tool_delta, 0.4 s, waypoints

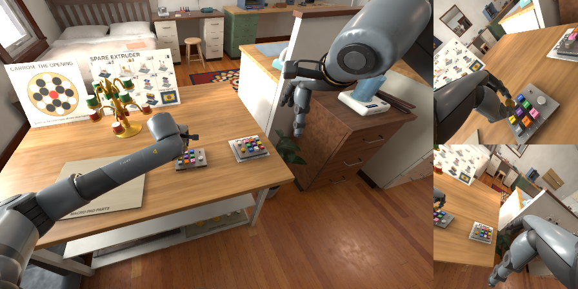R 183 262 351, 0 100 0, 7 0 100, 96, tips 17 -13 122, 29 106 123, 6 107 125, -18 107 121. L -132 521 493, 0 100 2, -3 2 -100, 6, tips 16 -30 124, 25 -60 125, 6 -44 72, -13 -40 64. Camera 1404, 0 72 69, 100 0 0

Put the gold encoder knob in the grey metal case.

R500500500500500500500 L551477518500501504494t500497499i500503499m500500500r500500501
